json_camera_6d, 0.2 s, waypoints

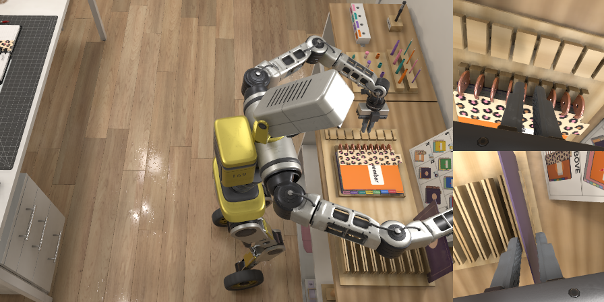R 724 272 1386, -1 50 86, 100 1 1, 20. L 576 -90 1707, -1 71 71, 100 1 1, 12. Base. Camera 2310, 1 -51 -86
{"right": {"position": [0.724, 0.272, 1.386], "rotation": [0.000, -0.863, 0.505, 1.000, 0.006, 0.010], "gripper": 0.020}, "left": {"position": [0.576, -0.090, 1.707], "rotation": [-0.004, -0.706, 0.708, 1.000, 0.006, 0.012], "gripper": 0.012}, "base": [0.000, 0.000, 0.000]}

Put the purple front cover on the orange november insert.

{"right": {"position": [0.724, 0.278, 1.388], "rotation": [0.000, -0.860, 0.511, 1.000, 0.006, 0.009], "gripper": 0.000}, "left": {"position": [0.576, -0.090, 1.707], "rotation": [-0.004, -0.706, 0.708, 1.000, 0.008, 0.014], "gripper": 0.012}, "base": [0.000, 0.000, 0.000]}
